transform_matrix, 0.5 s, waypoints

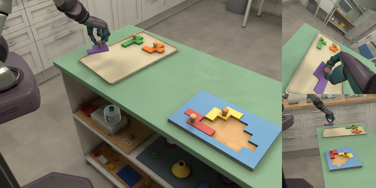R 485 238 109, 0 0 -100, 100 -6 0, 15, tips 15 31 124, 24 61 126, 7 61 125, -10 43 56, -22 42 51. Base. Camera 88 -777 676, 39 67 -63, 85 -53 -4
matrix: 0.057 0.998 0.005 0.485 0.998 -0.057 -0.003 0.238 -0.002 0.005 -1.000 0.109; gripper: 0.015; thumb: 0.015 0.031 0.124; index: 0.024 0.061 0.126; middle: 0.007 0.061 0.125; ring: -0.010 0.043 0.056; little: -0.022 0.042 0.051
base: 0.000 0.000 0.000

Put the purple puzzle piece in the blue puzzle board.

matrix: 0.267 0.964 0.002 0.519 0.964 -0.267 -0.005 0.113 -0.004 0.003 -1.000 0.111; gripper: 0.000; thumb: 0.016 0.040 0.122; index: 0.023 0.054 0.124; middle: 0.006 0.057 0.124; ring: -0.011 0.043 0.055; little: -0.021 0.041 0.052
